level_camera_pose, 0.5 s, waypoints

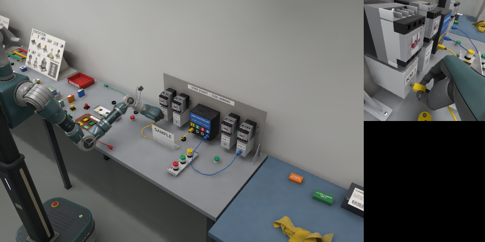R -145 1176 1582, 38 85 37, 86 -17 -49, 3, tips 14 33 123, 16 57 125, 7 45 62, -10 43 56, -22 42 51. Base. Camera 1255, -1 61 80, 100 2 0
R464794646538585537586483451003t500500500i500500500m500500500r500500500l500500500 B500500500

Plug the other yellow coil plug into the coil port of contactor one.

R463794644538585537586483451000t503512496i502487495
